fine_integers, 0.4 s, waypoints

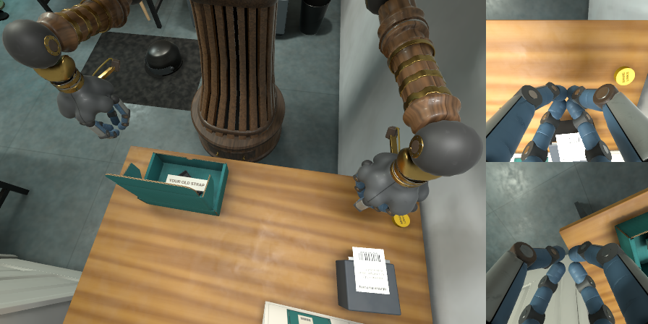R 586 -220 938, 1 0 -100, 94 34 1, 15, tips 0 -17 179, 17 0 179, 0 17 179, -17 0 179. L 681 499 921, 0 5 -100, -71 70 3, 7, tips 0 13 179, 13 0 180, 0 -13 180, -12 0 180. Base. Camera 881 234 1531, -38 -10 -92, -17 98 -4
58637,-22005,93812,18094,25638,68,1481,0,-1735,17905,1686,-8,17862,-20,1706,17937,-1671,-19,17861,68135,49916,92103,-12042,28797,685,659,0,1293,17945,1280,-3,17977,42,-1325,17991,-1196,-37,18012,0,0,0

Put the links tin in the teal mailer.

58660,-21965,93807,18093,25638,59,1473,0,-1759,17895,1734,8,17930,-19,1696,17938,-1723,-20,17885,68926,56840,89091,-11986,28630,1305,5296,0,3721,17885,3710,-3,17895,41,-3746,17907,-3716,-36,17891,1,3,5
